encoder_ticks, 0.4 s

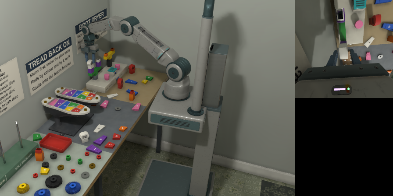R joints 17 56 -3 56 4 68 74, 701 -215 217, 1 1 -100, -100 9 0, 40. Torso joints 588. Base. Camera -201 1641 1174, 22 -82 -52, -96 -27 3
2244,2689,2009,2686,2089,2817,2896,40,588,0,0,2048

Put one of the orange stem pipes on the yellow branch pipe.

2245,2560,2004,2867,2090,2764,2881,44,588,0,0,2048
